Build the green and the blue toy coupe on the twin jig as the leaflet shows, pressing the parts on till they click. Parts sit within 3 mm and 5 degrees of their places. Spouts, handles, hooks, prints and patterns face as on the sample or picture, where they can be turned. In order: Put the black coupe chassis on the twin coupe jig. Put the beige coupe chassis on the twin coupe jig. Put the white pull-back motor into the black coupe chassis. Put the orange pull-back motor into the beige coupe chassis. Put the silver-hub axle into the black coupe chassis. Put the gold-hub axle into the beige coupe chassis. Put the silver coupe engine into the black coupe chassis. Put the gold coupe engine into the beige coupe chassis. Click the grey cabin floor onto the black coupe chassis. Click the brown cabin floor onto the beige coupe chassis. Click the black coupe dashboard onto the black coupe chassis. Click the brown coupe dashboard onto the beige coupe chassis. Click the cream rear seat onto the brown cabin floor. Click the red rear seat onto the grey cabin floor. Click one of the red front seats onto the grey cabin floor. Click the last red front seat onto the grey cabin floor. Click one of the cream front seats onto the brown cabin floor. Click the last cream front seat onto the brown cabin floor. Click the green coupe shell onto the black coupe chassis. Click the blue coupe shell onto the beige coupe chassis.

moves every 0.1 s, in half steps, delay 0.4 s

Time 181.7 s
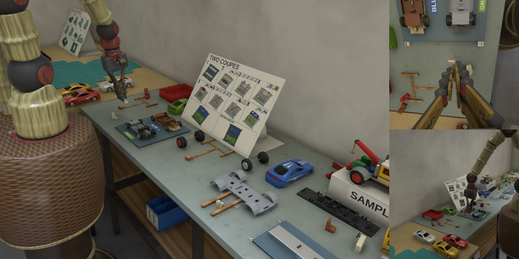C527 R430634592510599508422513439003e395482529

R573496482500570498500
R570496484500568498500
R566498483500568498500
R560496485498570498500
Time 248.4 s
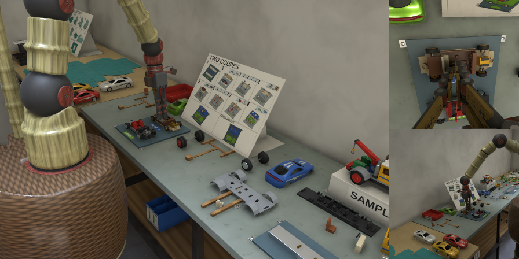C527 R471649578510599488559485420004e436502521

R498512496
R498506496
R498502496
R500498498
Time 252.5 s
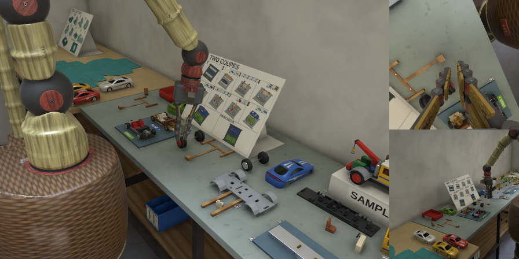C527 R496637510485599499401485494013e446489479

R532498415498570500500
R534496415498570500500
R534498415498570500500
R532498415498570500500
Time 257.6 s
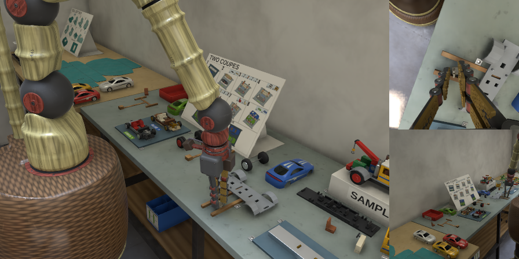C527 R521653445507599513545486588013e460497449

hold
hold
hold
hold
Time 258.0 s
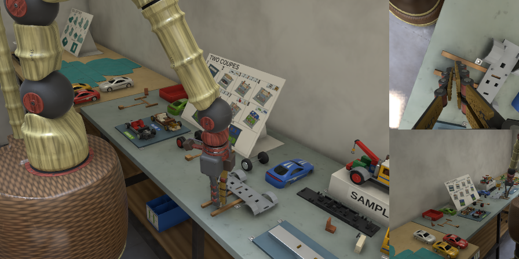C527 R521653445507599513545486588004e460497449

R498490502
R496478502
R496454504500496500500
R495432506500490500500
R494418515500478500500
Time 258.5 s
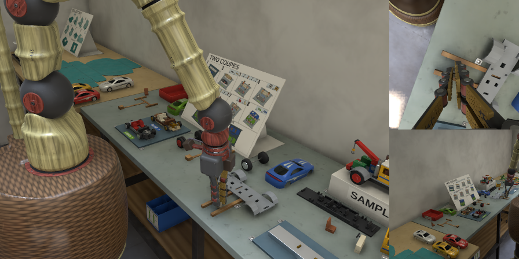C527 R521653445507599513545486588003e460497449

R489422525500466500500
R485442539500452500500
R480466552500440500500
R476486566502432502500
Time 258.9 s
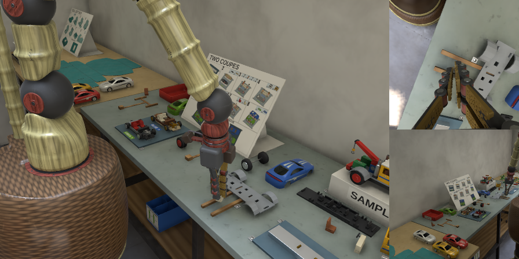C527 R521647445507599513543485589003e455493450

R473494573502430500500
R471498581502428500500
R468498585502428500500
R468498587502430500500
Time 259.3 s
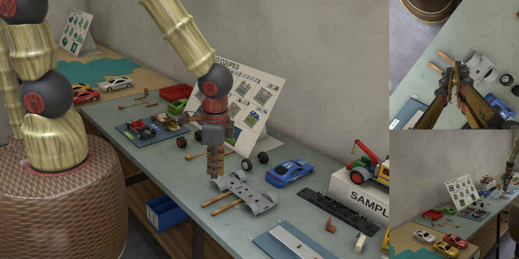C527 R519634453503599514513486598003e447488454

R468496587502430500500
R468496587502428500500
R468496587502428500500
R470498587502430500500
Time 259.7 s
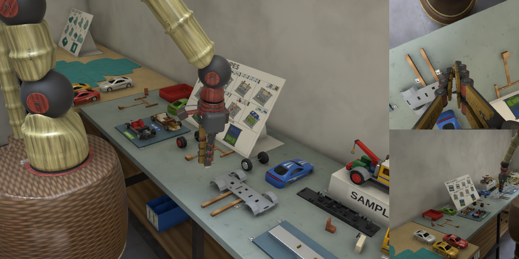C527 R514633468495599513465486593003e446487460

R470498587502430500500
R470496585502430500500
R470496585502428500500
R470498585502428500500
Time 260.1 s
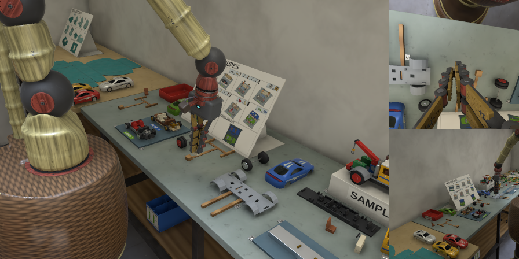C527 R508633486489599509425486565003e445487466

R470498585502430500500
R470498585502430500500
R472496585504430500500
R472496585502430502500
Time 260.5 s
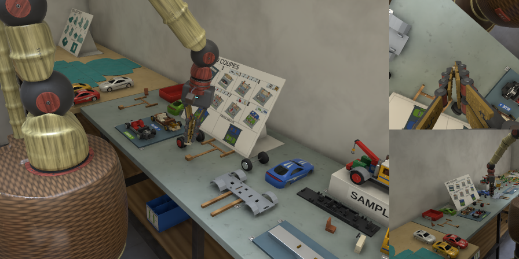C527 R502633504486599502403486521003e445488474

R470498583502430502500
R472498583502428500500
R472498583504428500500
R472496583502430500500
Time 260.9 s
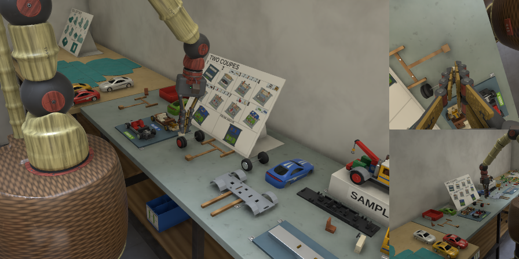C527 R497633521487599495405486472003e445490483

R472496583502430500500
R472496583502430500500
R472498583502430500500
R472498583502430500500
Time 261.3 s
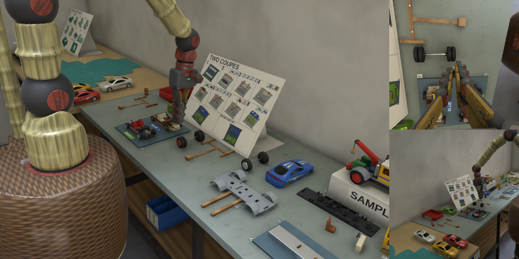C527 R491633539490599489430485430003e444492493

R472496583502430502500
R475496578502430502500
R478498572502430500500
R481502562504432500500
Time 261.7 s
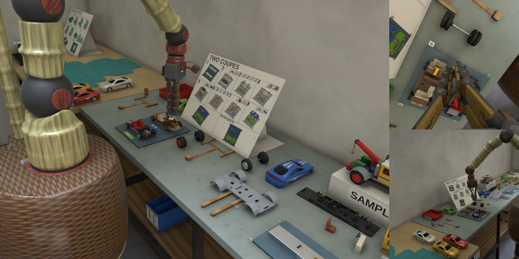C527 R486633554496599486465485407003e442494503

R482506550502438500500
R488522537502448500500
R491534525502462500500
R494534513502476500500
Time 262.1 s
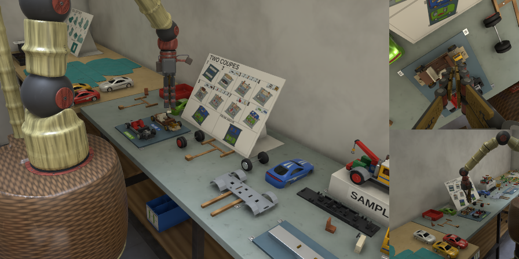C527 R481633573503599485520485403003e439498512

R497520506502488500500
R500508498
R500500496
hold
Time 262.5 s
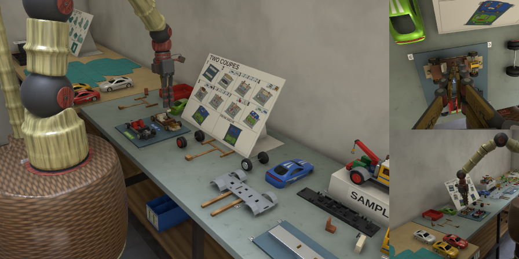C527 R478638582508599487554485417003e438501518

hold
hold
hold
hold
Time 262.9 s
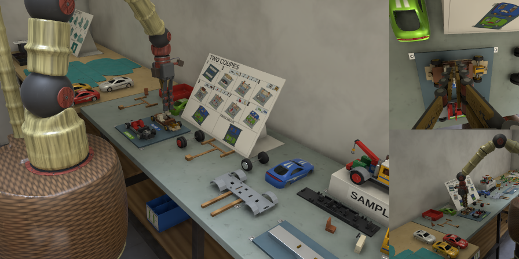C527 R478641583509599488558486420003e438502519

hold
hold
R501496494
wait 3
R500500498
R500506498500498498500
R498512496
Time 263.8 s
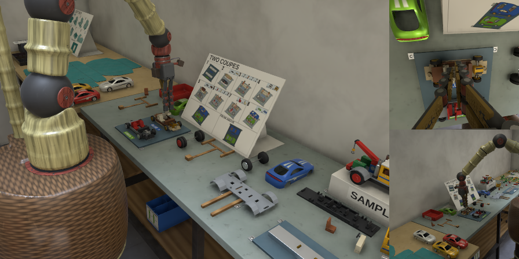C527 R478641582509599488558486420003e438502519

R498514496500498498500
R498514496
R500514498
R500512498
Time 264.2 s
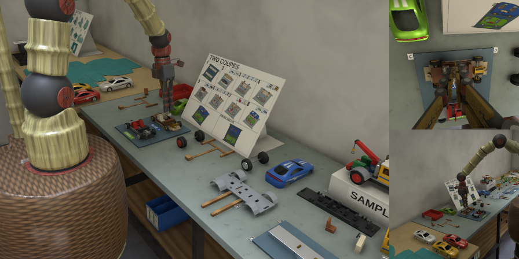C527 R478642583509599488558485420003e438503519

R500510498
R498506496
R498504496
hold
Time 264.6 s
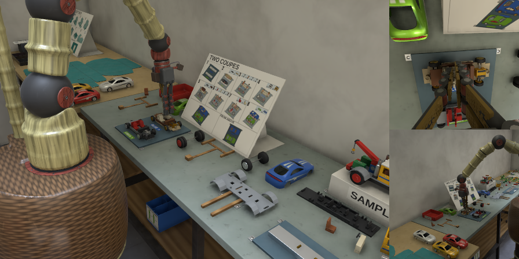C527 R478646582510599488559485421003e438504521

hold
R500504498
R500508496
R498512496
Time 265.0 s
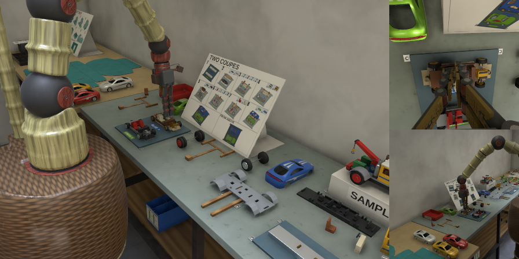C527 R478648582510599488559485420003e439505522

R498514496
hold
R499516494
R499512494
R498510496
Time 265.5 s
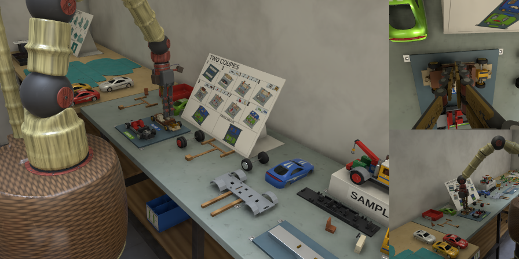C527 R478648582510599488559485420003e439506522

R500504496
R500500496
R500498496
R500496496
hold
